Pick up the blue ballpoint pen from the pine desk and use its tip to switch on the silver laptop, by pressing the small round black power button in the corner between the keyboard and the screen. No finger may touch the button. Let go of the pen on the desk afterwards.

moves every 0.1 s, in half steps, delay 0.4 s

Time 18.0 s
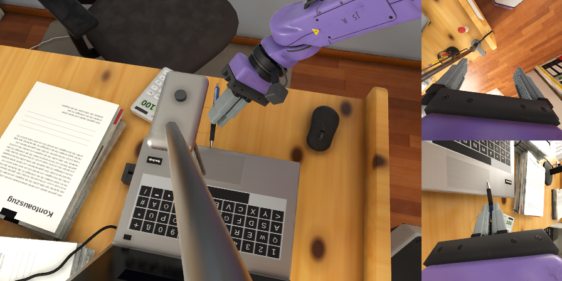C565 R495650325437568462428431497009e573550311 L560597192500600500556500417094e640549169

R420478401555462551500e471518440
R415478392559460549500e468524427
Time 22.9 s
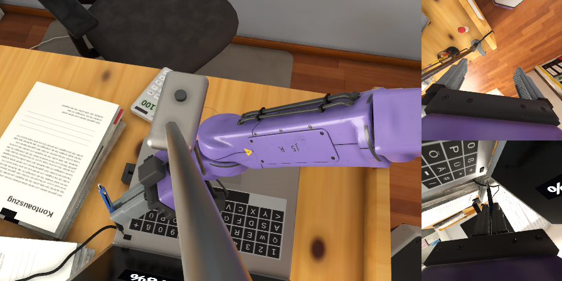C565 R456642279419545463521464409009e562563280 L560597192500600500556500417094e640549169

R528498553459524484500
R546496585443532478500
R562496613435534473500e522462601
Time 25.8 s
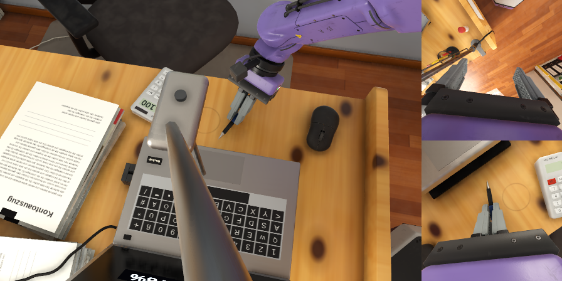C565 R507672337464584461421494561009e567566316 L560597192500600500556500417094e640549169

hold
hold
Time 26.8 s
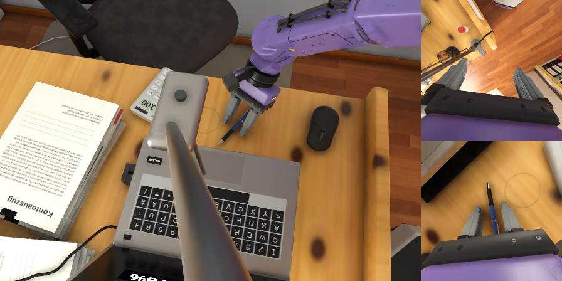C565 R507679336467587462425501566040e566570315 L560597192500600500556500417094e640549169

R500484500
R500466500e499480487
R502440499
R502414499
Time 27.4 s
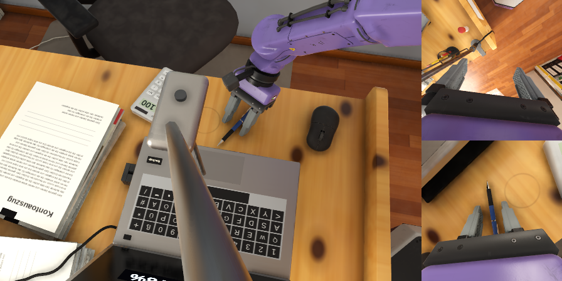C565 R507678336467587462425501566040e566570315 L560597192500600500556500417094e640549169

R500406500
R500426500e513458479
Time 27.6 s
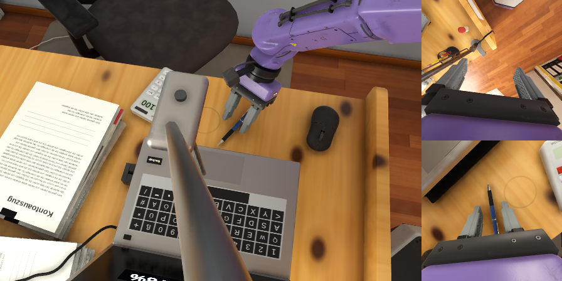C565 R507673337467587462425501566040e566568314 L560597192500600500556500417094e640549169

R502454499
R500476500
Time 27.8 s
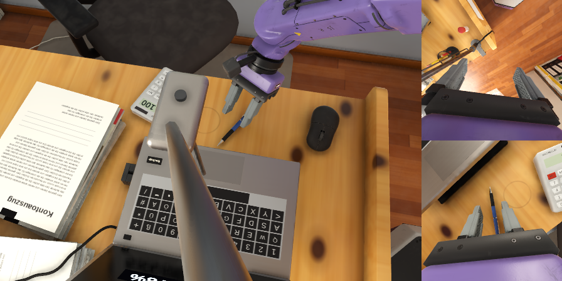C565 R507665336467587462425500567040e567562312 L560597191500600500556500417094e640549169

hold
hold
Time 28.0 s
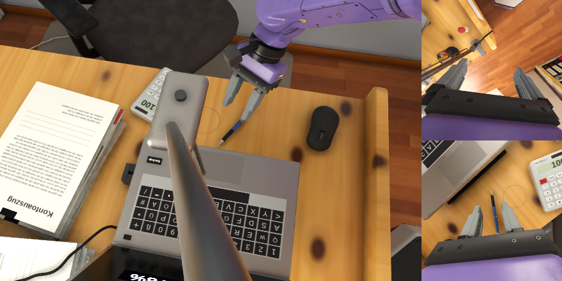C565 R507658336467587463425500567040e569557310 L560597191500600500556500417094e640549169

hold
hold
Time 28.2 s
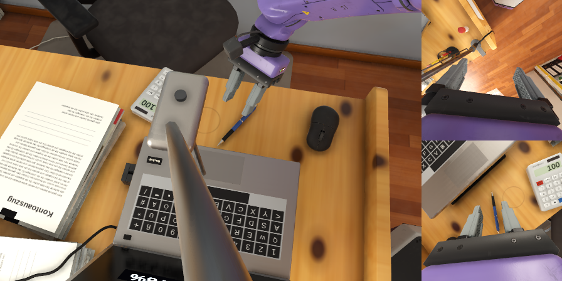C565 R507654336467587462425501567040e570555309 L560597192500600500556500417094e640549169

hold
hold
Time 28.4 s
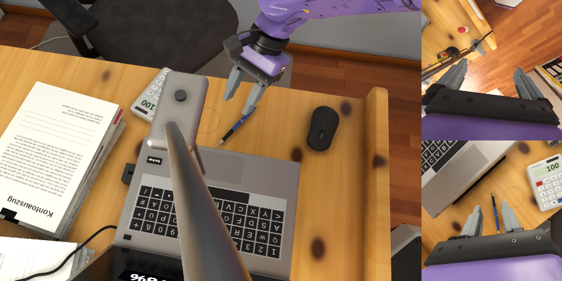C565 R507654336467587462425501567040e570554308 L560597192500600500556500417094e640549169

hold
hold
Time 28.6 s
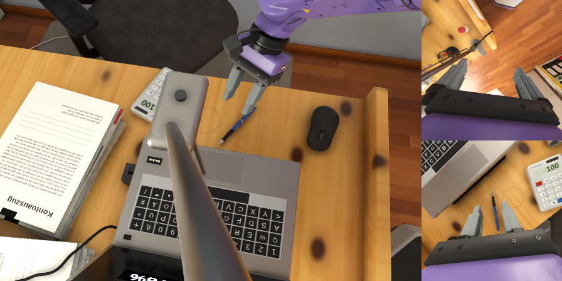C565 R507654337467587462425501566040e570554308 L560597192500600500556500417094e640549169

hold
hold
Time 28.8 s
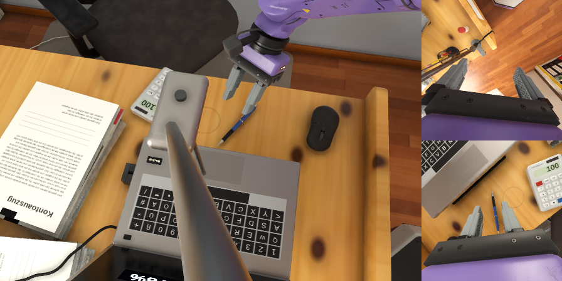C565 R507654336467587462425501566040e570554308 L560597192500600500556500417094e640549169

hold
hold
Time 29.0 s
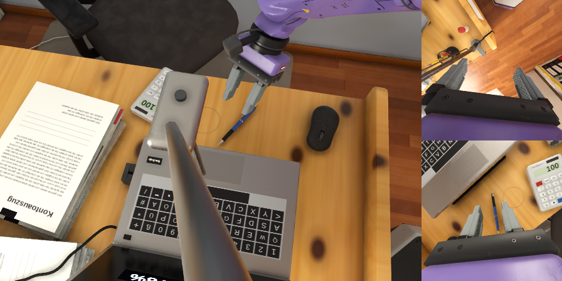C565 R507654336467587462425501566040e570554308 L560597192500600500556500417094e640549169

done
